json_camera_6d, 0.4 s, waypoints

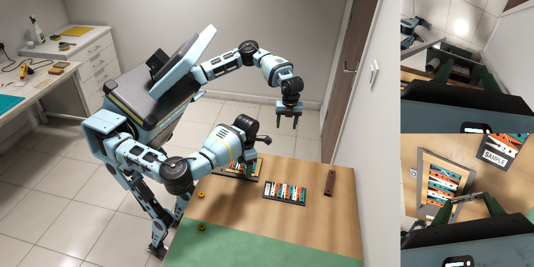R 177 136 1174, 6 78 62, 28 58 -77, 72. L 400 -37 1366, 6 79 62, 98 7 -18, 62. Base. Camera 913, -6 -78 -62
{"right": {"position": [0.177, 0.136, 1.174], "rotation": [0.959, -0.219, 0.182, 0.278, 0.580, -0.765], "gripper": 0.072}, "left": {"position": [0.400, -0.037, 1.366], "rotation": [0.185, -0.615, 0.767, 0.981, 0.071, -0.180], "gripper": 0.062}, "base": [0.000, 0.000, 0.000]}

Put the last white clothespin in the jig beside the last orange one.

{"right": {"position": [0.177, 0.137, 1.174], "rotation": [0.959, -0.219, 0.182, 0.278, 0.580, -0.766], "gripper": 0.066}, "left": {"position": [0.400, -0.037, 1.367], "rotation": [0.192, -0.614, 0.765, 0.980, 0.074, -0.186], "gripper": 0.062}, "base": [-0.002, 0.009, -0.020]}
